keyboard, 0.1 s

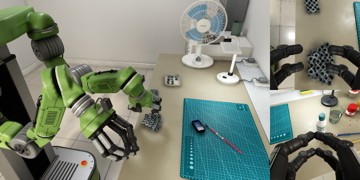R -33 398 325, 69 62 -39, -50 1 -87, 0, tips 18 -7 146, 18 6 146, -18 7 146, -18 -6 146. L 32 526 660, 26 84 48, 95 -14 -28, 41, tips 18 29 130, 18 -28 130, -18 -28 130, -18 28 130. Camera 589, -2 55 84, 100 5 0

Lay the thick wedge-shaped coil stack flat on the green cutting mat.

L> f2
